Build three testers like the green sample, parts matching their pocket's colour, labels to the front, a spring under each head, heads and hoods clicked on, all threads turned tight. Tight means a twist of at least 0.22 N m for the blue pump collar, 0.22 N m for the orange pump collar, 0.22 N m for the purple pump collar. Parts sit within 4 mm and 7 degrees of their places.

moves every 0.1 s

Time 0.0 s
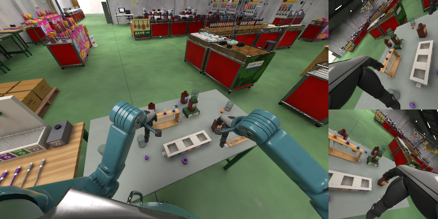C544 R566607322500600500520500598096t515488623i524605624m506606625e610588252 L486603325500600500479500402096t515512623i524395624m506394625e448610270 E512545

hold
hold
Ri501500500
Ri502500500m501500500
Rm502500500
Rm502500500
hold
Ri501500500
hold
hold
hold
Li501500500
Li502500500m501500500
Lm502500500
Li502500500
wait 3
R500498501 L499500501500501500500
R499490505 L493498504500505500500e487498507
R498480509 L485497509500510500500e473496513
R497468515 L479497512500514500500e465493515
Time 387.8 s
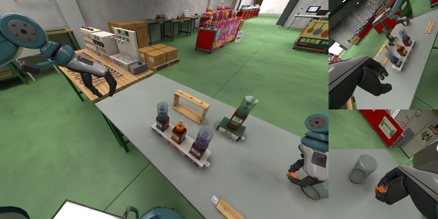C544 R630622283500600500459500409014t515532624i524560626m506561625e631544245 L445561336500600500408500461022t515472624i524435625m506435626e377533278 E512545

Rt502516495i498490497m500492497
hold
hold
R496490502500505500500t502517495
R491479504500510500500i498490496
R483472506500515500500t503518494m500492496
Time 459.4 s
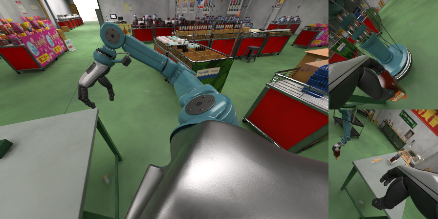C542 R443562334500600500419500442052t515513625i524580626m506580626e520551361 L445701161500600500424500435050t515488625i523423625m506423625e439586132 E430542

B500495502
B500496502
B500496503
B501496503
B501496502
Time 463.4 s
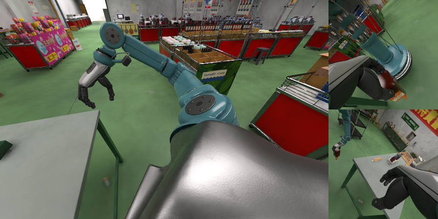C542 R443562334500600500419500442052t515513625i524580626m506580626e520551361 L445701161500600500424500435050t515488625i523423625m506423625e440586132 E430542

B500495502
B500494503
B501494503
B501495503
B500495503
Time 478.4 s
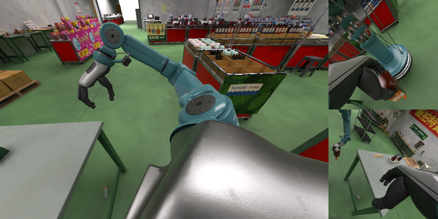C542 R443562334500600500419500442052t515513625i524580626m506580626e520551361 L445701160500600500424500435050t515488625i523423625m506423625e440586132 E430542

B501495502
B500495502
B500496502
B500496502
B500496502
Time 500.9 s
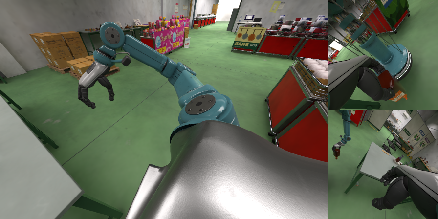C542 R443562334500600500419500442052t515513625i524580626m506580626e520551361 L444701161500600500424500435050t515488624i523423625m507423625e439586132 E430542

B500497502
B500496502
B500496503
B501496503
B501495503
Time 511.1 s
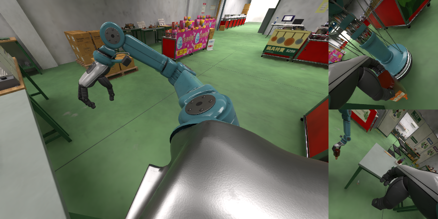C542 R443562334500600500419500442052t515513625i524580626m506580626e520551361 L444701161500600500424500435050t516488624i524423625m506423625e440586132 E430542

B501494504
B500494504
B500495503
B501495503
Lt501465492 B501495503
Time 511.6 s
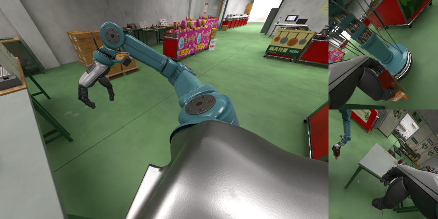C542 R443562334500600500419500442052t515513625i524580626m506580626e520551361 L444701161500600500424500435050t516488624i524423625m506423625e439586132 E430542

B501495503
B500495503
B500495503
B500495503
B501495503
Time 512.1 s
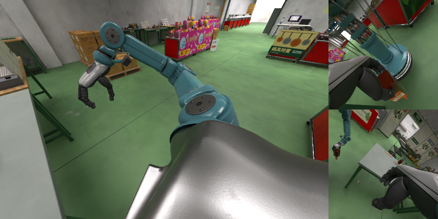C542 R443562334500600500419500442052t515513625i524580626m506580626e520551361 L445701161500600500424500435050t515488624i524423625m506423625e440586132 E430542

B501496503
B500496503
B500496503
B501496502
B501497502
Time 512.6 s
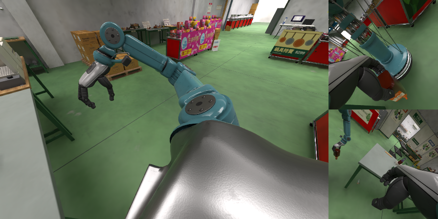C542 R443562334500600500419500442052t515513625i524580626m506580626e520551361 L444701161500600500424500435050t515488624i524423625m506423625e439586132 E430542

B500497502
B500497502
B500497501
B500498501
hold
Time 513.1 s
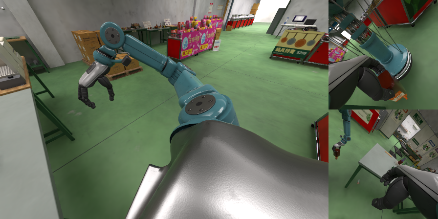C542 R443562334500600500419500442052t515513625i524580626m506580626e520551361 L445701160500600500424500435050t515488624i524423625m506423625e440586132 E430542

B500499501
hold
hold
B500499501
hold
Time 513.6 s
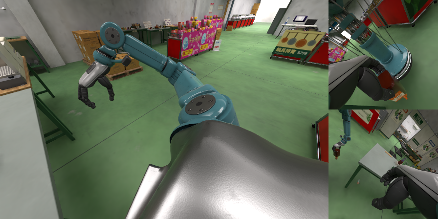C542 R443562334500600500419500442052t515513625i524580626m506580626e520551361 L445701160500600500424500435050t515488624i524423625m506423625e440586132 E430542

hold
hold
B501499500
B501498501
B500498501
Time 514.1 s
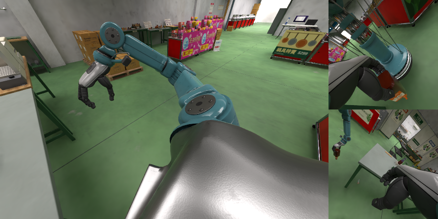C542 R443562334500600500419500442052t515513625i524580626m506580626e520551361 L445701161500600500424500435050t515488624i524423625m506423625e440586132 E430542

B500498501
Lt503465492i498518496 B500497502
hold
B500497502
B501496502
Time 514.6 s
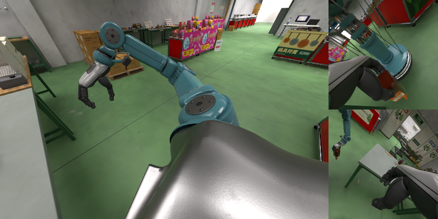C542 R443562334500600500419500442052t515513625i524580626m506580626e520551361 L445701160500600500424500435050t515488624i524423625m506423625e440586132 E430542

B501496503
B500496503
B500496502
B500496502
B501496503
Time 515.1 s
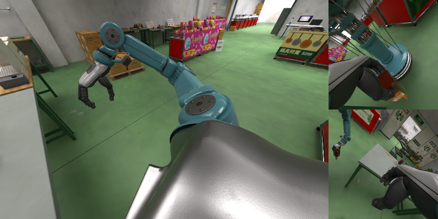C542 R443562334500600500419500442052t515513625i524580626m506580626e520551361 L444701161500600500424500435050t515488624i524423625m506423625e440586132 E430542

B501495503
B501495503
B500495503
B500495503
B500495504
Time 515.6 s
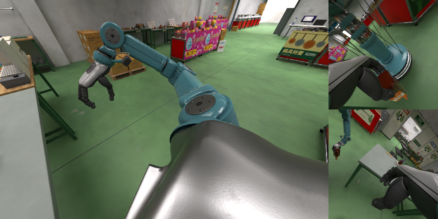C542 R443562334500600500419500442052t515513625i524580626m506580626e520551361 L445701161500600500424500435050t515488624i524423625m506423625e440586132 E430542

B501495504
B501495503
B501494503
B500494503
B500495503
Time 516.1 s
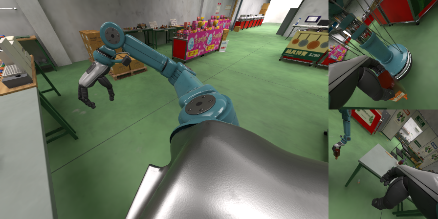C542 R443562334500600500419500442052t515513625i524580626m506580626e520551361 L445701160500600500424500435050t515488624i524423625m506423625e440586132 E430542

B501495503
B501495504
B500495504
B500495503
B501496502
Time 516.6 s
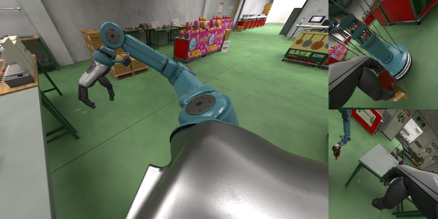C542 R443562334500600500419500442052t515513625i524580626m506580626e520551361 L444701161500600500424500435050t515488624i524423625m506423625e440586132 E430542

B501496503
B500496503
B500496502
B500496502
B501496502
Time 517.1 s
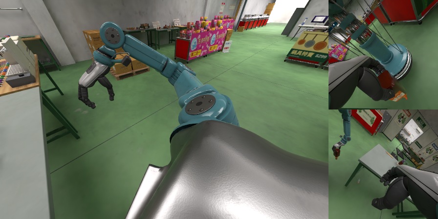C542 R443562334500600500419500442052t515513625i524580626m506580626e520551361 L444701161500600500424500435050t515488624i524423625m506423625e440586132 E430542

B501497502
B500497502
hold
B500498502
hold
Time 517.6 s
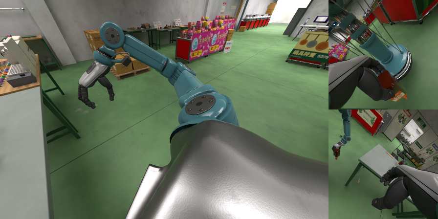C542 R443562334500600500419500442052t515513625i524580626m506580626e520551361 L444701161500600500424500435050t515488624i524423625m506423625e440586132 E430542

Lt504465492i497518496m501517494 B500498501
hold
B500499501
hold
hold
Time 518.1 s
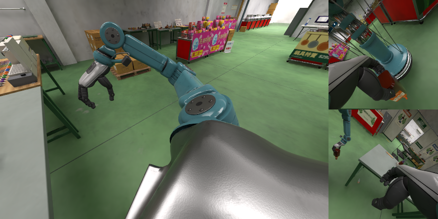C542 R443562334500600500419500442052t515513625i524580626m506580626e520551361 L445701161500600500424500435050t516488624i523423625m507424625e440586132 E430542

B500499500
hold
B501499500
B501499501
B500498501
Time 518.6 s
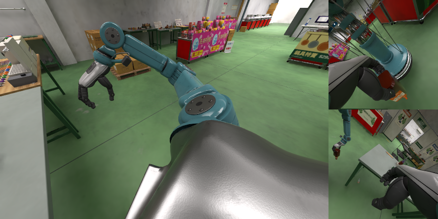C542 R443562334500600500419500442052t515513625i524580626m506580626e520551361 L445701161500600500424500435050t517488624i523423625m507424625e440586132 E430542

B500498501
Lt501465492m499516495 B500498502
B500497502
B500497502
B500497502
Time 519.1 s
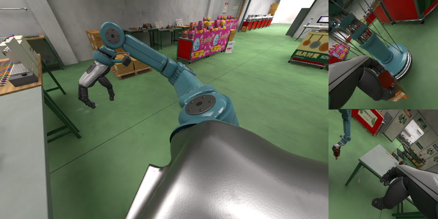C542 R443562334500600500419500442052t515513625i524580626m506580626e520551361 L445701161500600500424500435050t516488624i523423625m506424625e440586132 E430542

B501497502
B501496502
B500496502
B500496503
B501495503
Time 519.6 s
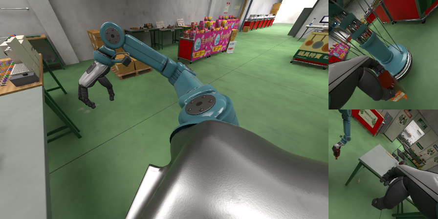C542 R443562334500600500419500442052t515513625i524580626m506580626e520551361 L444701160500600500424500435050t516488624i523423625m506424625e439586132 E430542

B501495503
B500495503
B500495503
B501495503
B501495503
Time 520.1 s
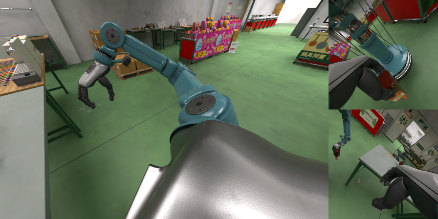C542 R443562334500600500419500442052t515513625i524580626m506580626e520551361 L444701161500600500424500435050t516488624i523423625m506424625e439586132 E430542

B500495504
Lt500465492i499518496 B500495504
B501495503
B501495503
B501494503
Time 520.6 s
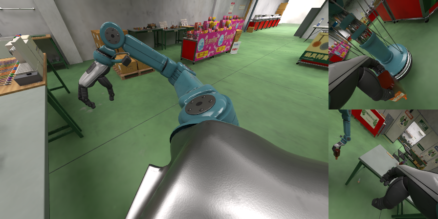C542 R443562334500600500419500442052t515513625i524580626m506580626e520551361 L445701160500600500424500435050t514488624i524424625m506423625e440586132 E430542

B500494503
B500495503
B500495503
Lt503465492m500517495 B501495503
B501496503
